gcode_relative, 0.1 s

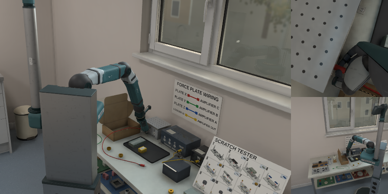R 633 -273 31, 75 16 -64, -52 -46 -72, 1, tips 16 35 105, 18 57 108, 6 45 63. Base. Camera -1269 -472 1012, 93 10 -36, 13 -99 6

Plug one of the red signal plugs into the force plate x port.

G91 G1 X-1.2 Y0.3 Z0.0 A0.0 B0.0 C0.0 S0.1
